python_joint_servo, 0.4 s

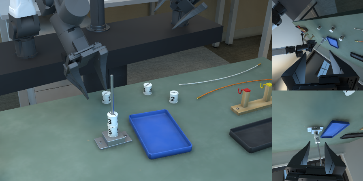R joints 6 0 134 3 85 15, 424 -234 109, 66 15 -73, 3 97 23, 47. L joints 22 -28 149 3 49 23, 266 83 197, 34 -84 -43, 51 54 -67, 75. Camera 1138 -552 555, -74 45 -50, 51 86 1
right.servo_j([0.113, -0.004, 2.344, 0.060, 1.492, 0.258])
right.gripper.move(0.047)
left.servo_j([0.385, -0.489, 2.599, 0.061, 0.862, 0.409])
left.gripper.move(0.075)

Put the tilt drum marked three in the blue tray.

right.servo_j([0.176, 0.066, 2.355, -0.067, 1.576, 0.107])
